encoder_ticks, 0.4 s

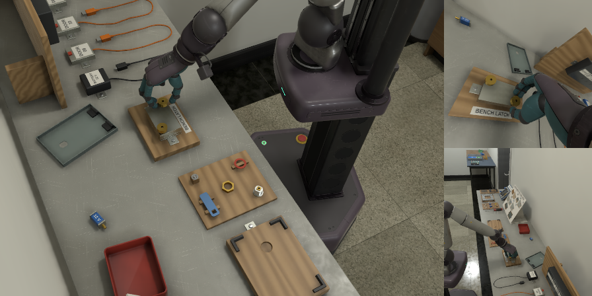R joints -26 10 -5 120 -34 19 49, 481 137 60, -1 0 -100, 100 3 -1, 29, tips 14 25 124, 24 69 125, 7 69 125, -10 40 66, -21 39 60. Torso joints 591. Base. Camera 526 983 1013, -14 -58 -80, -99 16 6
1756,2161,1989,3408,1660,2259,2602,29,14,25,124,24,69,125,7,69,125,-10,40,66,-21,39,60,591,0,0,2048

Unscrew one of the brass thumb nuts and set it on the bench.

1557,2243,1887,3307,1557,2585,3163,29,14,25,124,24,69,125,7,69,125,-10,40,66,-21,39,60,591,0,0,2048
